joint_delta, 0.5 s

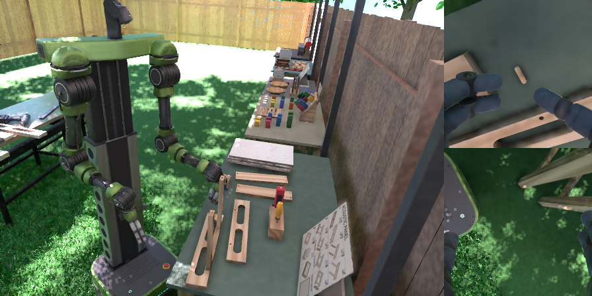R joints -11 -23 107 18 -101 23, 313 -135 830, 33 10 -94, 92 -27 29, 126, tips 0 -75 146, 12 74 147, -12 74 147. L joints 5 -6 94 -40 -89 -89, 411 319 846, 0 0 -100, -9 100 0, 30, tips 0 24 129, 12 -23 131, -12 -24 131. Torso joints 752. Base. Camera 1295 -676 1867, -59 66 -46, 73 69 6

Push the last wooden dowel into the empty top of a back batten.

L502499491502508511484t500489497i500508498m500510498 B500500500
